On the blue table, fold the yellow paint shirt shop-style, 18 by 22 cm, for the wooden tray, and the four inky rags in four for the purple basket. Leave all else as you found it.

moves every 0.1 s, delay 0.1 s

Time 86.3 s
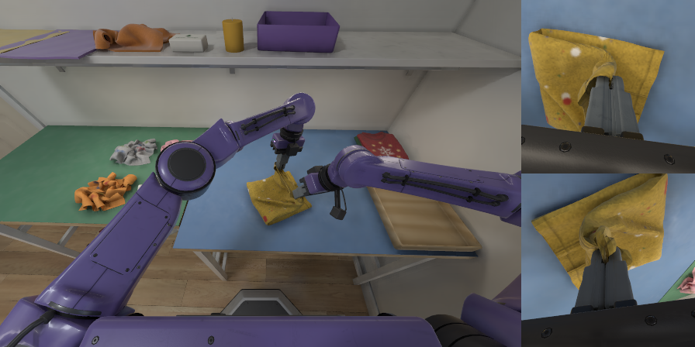C551 R531618327457587524413467463005e626557271 L519618356485598491593517532003e469560301 E500550

R491491497500500499500 L492491497500500499500
R484485495501500498500e491490510 L486485495
R479480494501500497500 L482481492500500498500
R476478493502500496500 L479478491500501498500
R475477492501501496500 L477477490500501498500e462479503
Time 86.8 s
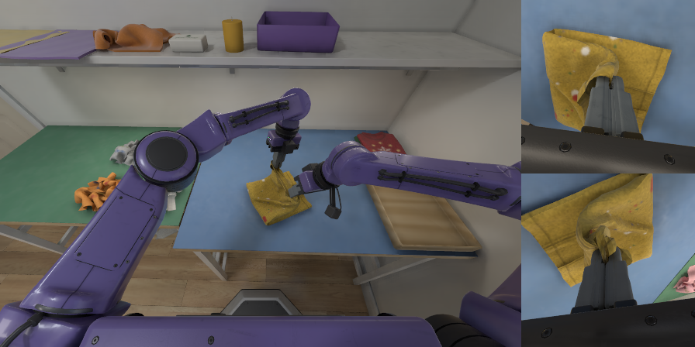C551 R525612325460588525412470463005e622553275 L515612354487599492593515532003e459554302 E500550

R474478491501501496500 L476477490500500498500
R473478492501501497500 L475478490500500498500
R473479492502500496500 L475479490500500497500
R473480491502500495500 L475479490500500497500
R474479491502501494500e470473511 L475479490501500497500
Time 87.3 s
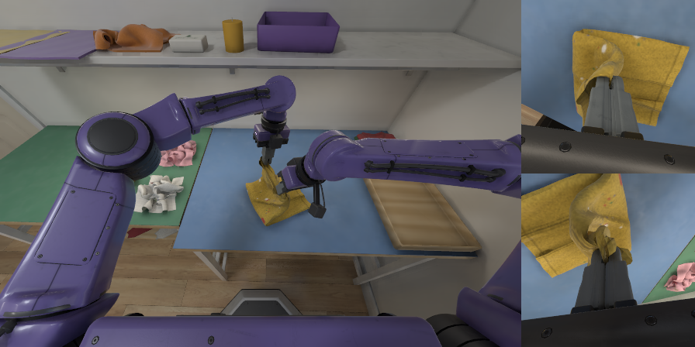C551 R515604322466590527410477463005e612542280 L505604350490599493594512532003e444546302 E500550

R474479491502501493500e468473510 L474479490501500497500
R474480490503501493500e466473508 L474479490501500497500
R473481491503501493500e464472506 L473480491501500496500
R472484490503501493500e461473505 L472483490501500496500
R470487490503502493500e458474504 L470487490501500496500
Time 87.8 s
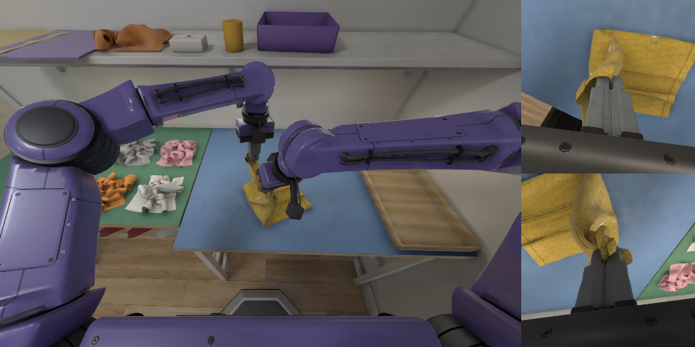C551 R503596318476592531407488465005e598531283 L493595346496600495594505533003e430541299 E500550

R469493489502501493500e457478504 L469493489500500497500
R468499489502501494500e457482504 L468499489500500497500
R469504489502501495500e458486505 L468504489
R469508489502501496500e458489505 L468508489500500498500
R469511488501501496500e458491504 L469511489501500498500
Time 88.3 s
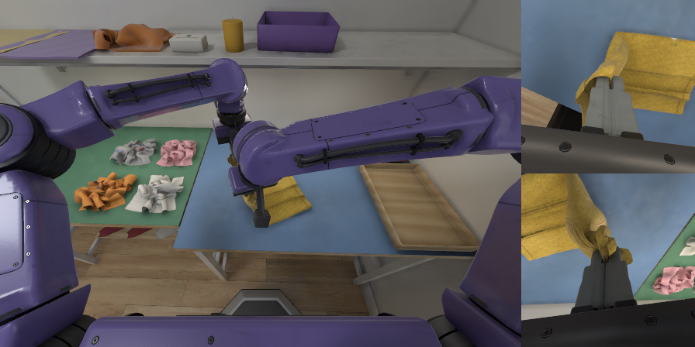C551 R490596313484593534406497466005e581523285 L480596342500600496595502532003e415540294 E500550

R470513489501501496500e457493503 L470513489501500498500
R472516490502501495500e457495502 L472516490501500497500
R474519491502501494500e456497501 L474519491501500497500
R476522492503501493500e455499500 L476522492501500496500
R480522493503501493500e458501499 L480522493
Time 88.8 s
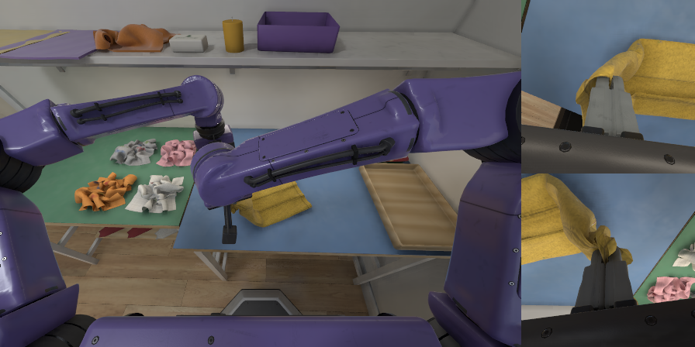C551 R479603309492593537405505468005e563521286 L470603338504600498594497533003e402545289 E500550

R494513497501500497500 L494512498
R509501502499499503500 L509501503499500501500
R523493507498499507500 L522493507499500503500
R530490509497499508500 L530490509499500504500
R532492510497499507500e548508502 L532492510499500504500
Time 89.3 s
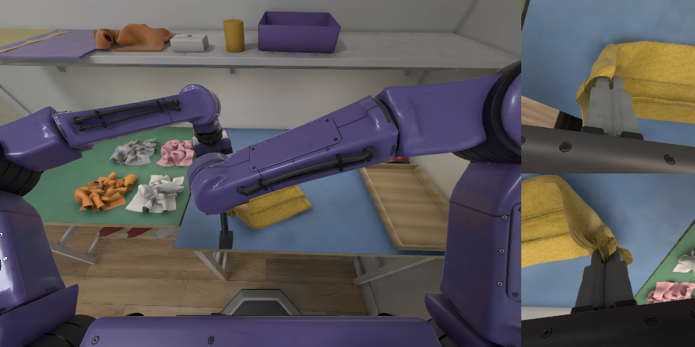C551 R483604311488593536406501467005e567522286 L473604339502600497595499533003e404545291 E500550

R531494510498499506500e548511502 L531494510499500503500
R531497511498499506500 L531497511499500503500
R532500511497499506500 L532499511499500503500e537499516
R532504511497498507500 L532504511499500504500e537502515
R530510510497498508500 L530510510499500504500e536505514
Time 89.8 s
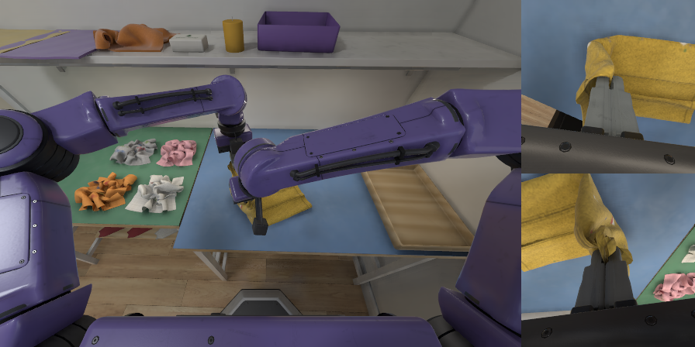C551 R496602315479592532407491465005e586527287 L486602343497600495594505533003e419543297 E500550

R527516509497498509500 L527516509499500504500e535508513
R525520508497498509500 L524520508499500505500
R523523507497498508500 L523523508499501505500
R522525507497499508500 L522524507499501504500
R522525507498499508500 L522525507499500504500
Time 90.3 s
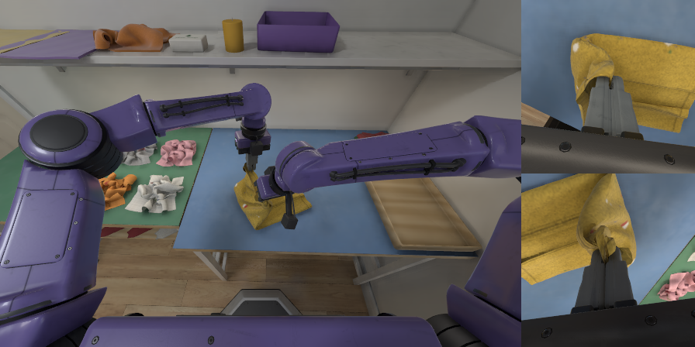C551 R507611319467590527410478464005e602538286 L497611347490599492594512532003e433547302 E500550

R522524507498499508500 L522524508500500503500
R523523507498499507500 L523524508500500503500
R524523507498499505500e528530490 L524524508
R524524507498499504500 L524524508500500502500
R523524508499499504500 L523523507500500502500
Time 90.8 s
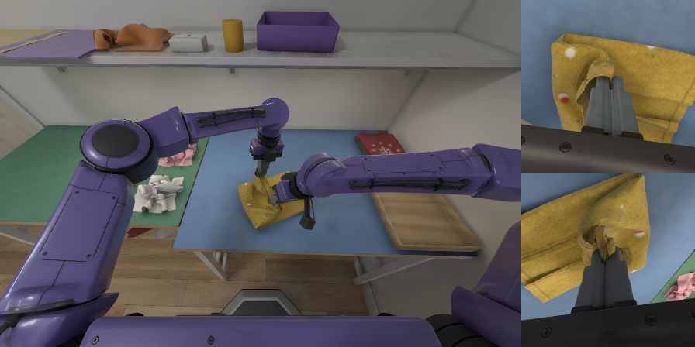C551 R515620322459588525412470463005e614550283 L505620350487599491593515532003e446553305 E500550

R520520507499499504500 L520520506500500502500
R515516505 L515515505
R509509503 L509509503
R504505501
L501502500500500500500
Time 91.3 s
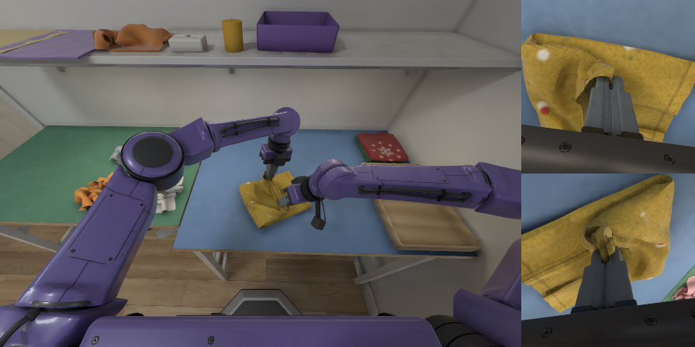C551 R521626324456587524414467463005e619555279 L511626352485598491593517532003e455558305 E500550

hold
hold
hold
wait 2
R502501501 L502501501
R505502501 L505502503
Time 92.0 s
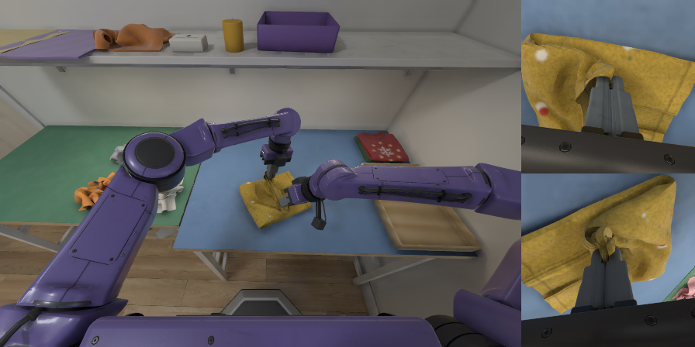C551 R521626324456587524414467463005e620556279 L511626352485598491593517532003e455559305 E500550

R509504503 L509505504
R512505503 L511506505
R514506504 L513507505
R515507504 L514507506
R515507504 L514507505
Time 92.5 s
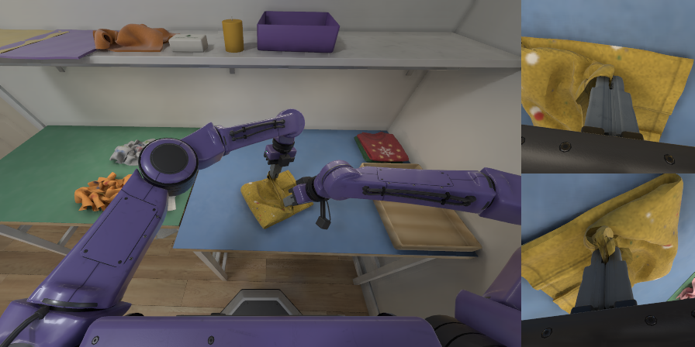C551 R525628325456587524414466463005e622558277 L515628354485598491593517532003e462562304 E500550

R514507504 L514507505
R512506504 L512506504
R509505503 L509504503
L505502502
hold
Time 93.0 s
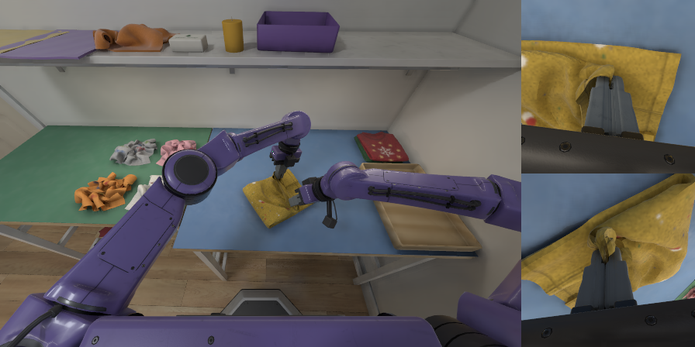C551 R530630327456587524414466463005e624560274 L520630355485598491593517532003e469567302 E500550

hold
hold
hold
R502499501500500500525 L503499501500500501527
R505498502 L505498502
R508497504 L508497504500500500500
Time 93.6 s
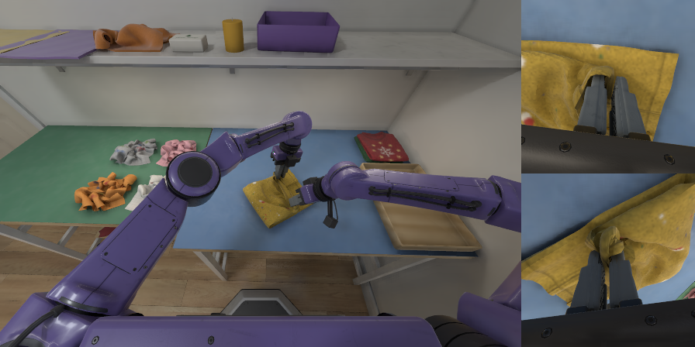C551 R531630327456587524414467463030e625560274 L521630356484598491593518532030e471568301 E500550

R510496505 L510497505501500498500
R511496506 L513496506502500495500
R512495506 L514496507504500491500
R512495506 L515495508506500489500
R512494506 L514494508506500488500e478489509
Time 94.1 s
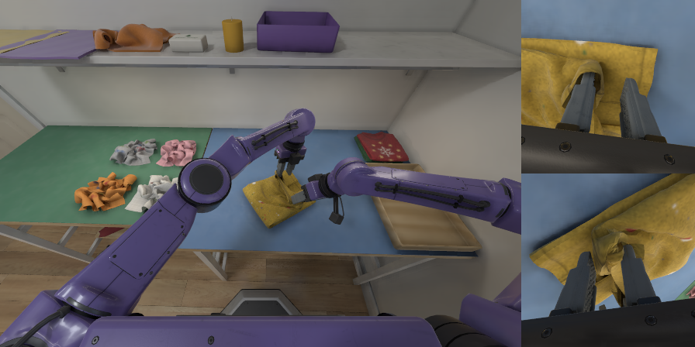C551 R535628329456587524414466463030e627561271 L525629358492599494594510533030e473568300 E500550

R511492506 L514492507506500489500e479491507
R510491505 L513490507506500489500
R508489504 L512489507507500490500
R507489504 L510489506506500491500
R505490503 L508490504505500492500
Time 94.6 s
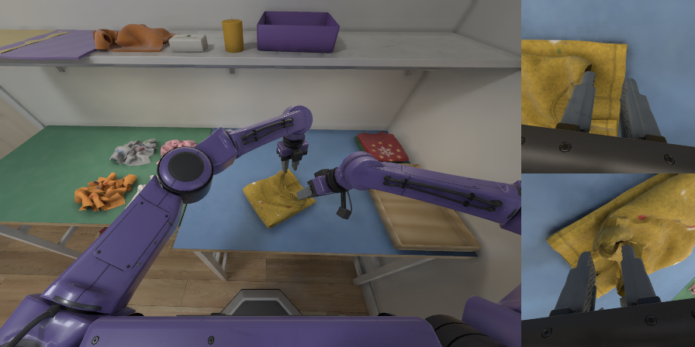C551 R539625331456587524414466463030e628561268 L531625361506600503594493533030e466564303 E500550

R504492503 L505491503504500494500
hold
hold
R501499500 L501499500
hold
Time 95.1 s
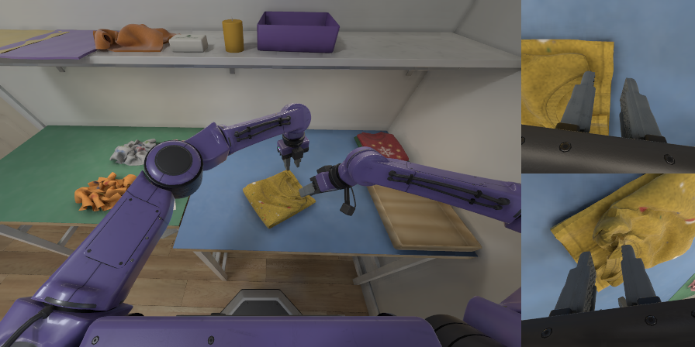C551 R540623332456587524414466463030e629560267 L532623362511599507594487532030e463562303 E500550

hold
hold
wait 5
R502498501500501496540e500501502 L494495496500497499520
R505496501501501492540e497495504 L487489492500494499500
R508493502503502486540e493488508 L478481487500489498500
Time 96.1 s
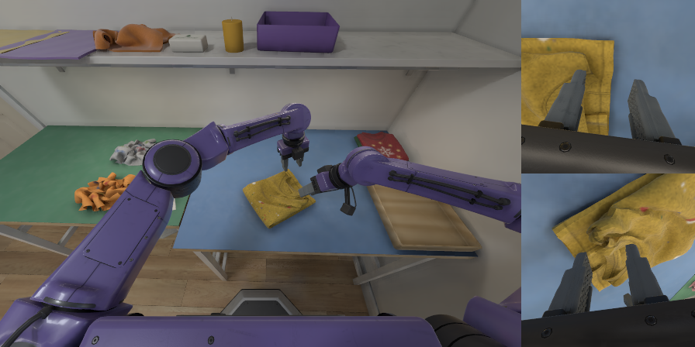C551 R541622332460589524412471463078e628560267 L530621361512599507592487536050e459560304 E500550

R510490503504502482517e490481510 L471476482500486497500
R511490503505503479500e485477514 L466474480499484497500
R511490504505503478500e484476515 L463475479499483497500
R508492504504502481500 L461479480498481498500
R505492505502501486500 L459483481498480499500
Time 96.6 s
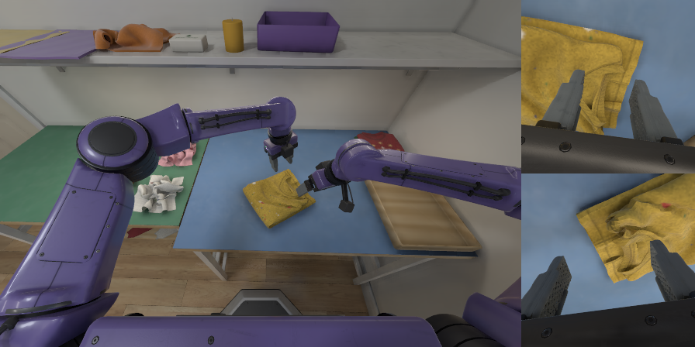C551 R545619333484594531406495465085e623552272 L518613354514599510583483553050e441548303 E500550

R502494504499499491500 L458486482497479500500
R500495504497498495500 L456488483496478501500
R498496503496498497500 L455489483496477502500
R498496504496498498500 L453490484495477502500
R497496504496498498500 L452491484495477502500e466484481
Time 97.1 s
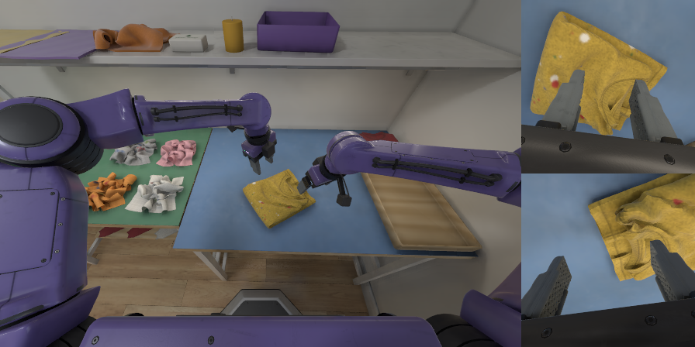C551 R545617335492596528407503463085e619548276 L501608347510599510563486576050e426538296 E500550

R496496504496497498500 L451492484495477502500e466486480
R495497504496497498500 L450492484496476502500e467488479
R495497504496497498500 L450493485496476502500
R495497504496497498500 L450493486496477502500
R495497504496497498500 L451494486495477502500
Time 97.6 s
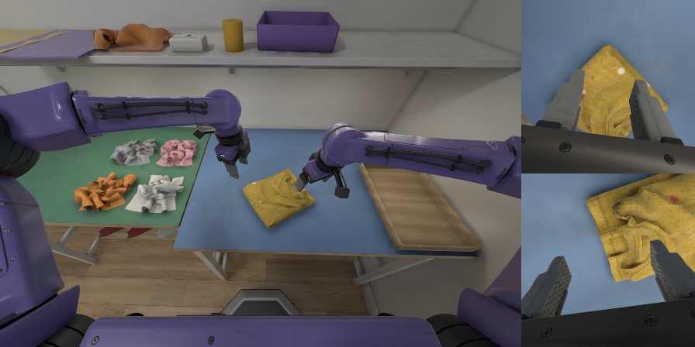C551 R543615337493597522409503459085e616546279 L481604341506600507536491593050e412532287 E500550

R494498505496498498500 L451494487495477503500
R494498505495498498500 L452494488495476503500
R494499504495498498500 L453494489496476503500e476496477
R495499504496497498500 L455494490496477502500
R495500504496497499500 L456495491496477502500
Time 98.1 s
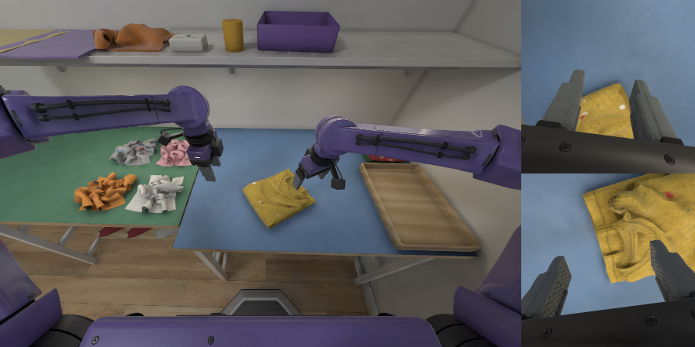C551 R541615339496599515410503456085e611544283 L461602335501600502501498600050e402530277 E500550

R495500504496498499500 L457495491497477501500
R495500504496498499500 L459495492498476501500
R495500505497499499500 L460495493499476501500
R495500504497499499500 L460495493499476501500
R495501504498499499500 L461495493499477501500e482503478
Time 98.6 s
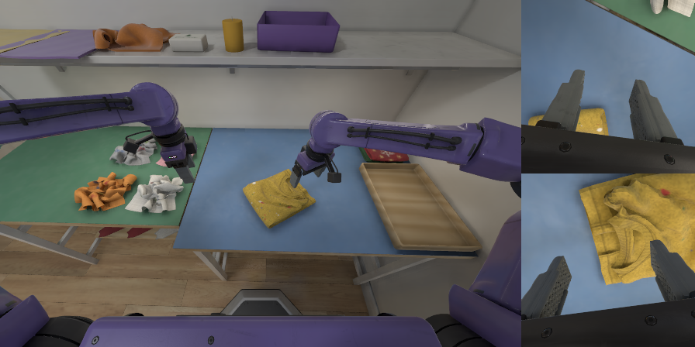C551 R539615340497599510411502454085e607544286 L446600332501600501472500596050e394529268 E500550

R495501504497499499500 L462495493499477500500
R495501504497499499500 L463495494500477500500
R495501505497499499500 L463496495500476500500
R494502505497499499500 L464496495500476501500
R494502505497499499500 L465496495499477501500e486509483
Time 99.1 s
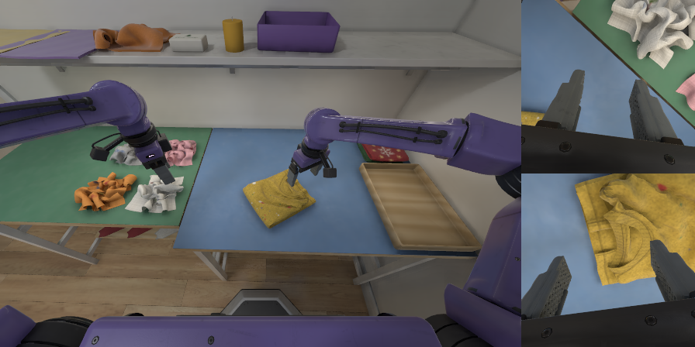C551 R537615342498600506412501452085e604544289 L431598330501600501442500582050e387531259 E500550

R494502504497499499500 L465496496499477501500e483515485
R494502504 L466496496500477500500e481520486
R494503504498498500500 L466497497500477501500e482520487
R494503504497498500500 L467497497500477501500e483521488
R495503504497499499500 L469497498499477501500e485521490
